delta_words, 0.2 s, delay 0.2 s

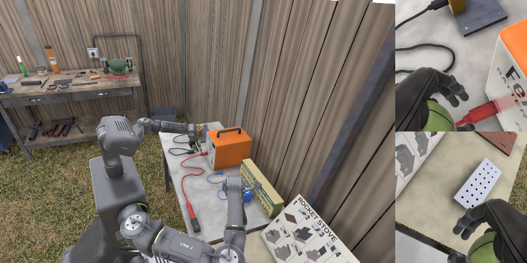R 198 855 561, -2 92 39, 23 38 -89, 27, tips 14 25 124, 24 68 126, 6 67 125, -10 40 66, -22 39 59. L 44 965 1183, 41 88 -24, 29 -38 -88, 34, tips 14 -23 124, 24 -71 125, 3 -72 125, -10 -41 60, -21 -40 54. Base. Camera 1047, 2 56 83, 100 -3 0

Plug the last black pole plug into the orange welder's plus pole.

R right 0 tipaway 0 close 1t499500500i499500500m499500500r500500500l500500500 L left 5 up 5 away 1 tipaway 0 close 1t501500501i500500500m502501500r500500503l500500503 B500500500
